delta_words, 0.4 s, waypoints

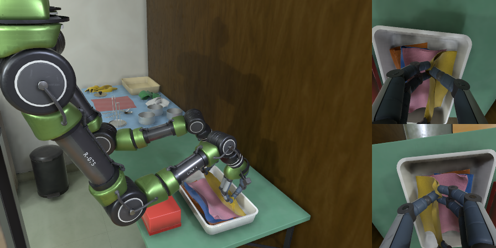R 185 639 826, -1 100 -1, -92 -2 -40, 0, tips 0 1 143, 12 15 144, -12 12 146. L 106 640 1004, -1 100 0, 92 1 40, 0, tips 0 -1 143, 12 -15 144, -12 -11 147. Base. Camera 1523, 1 40 92, 100 -3 0

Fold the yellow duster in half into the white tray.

R left 23 down 20 near 10 tipaway 0t500516490i500496498m500482493 L left 22 down 21 near 9 tipaway 0t500483490i500505499m500521491 B500500500
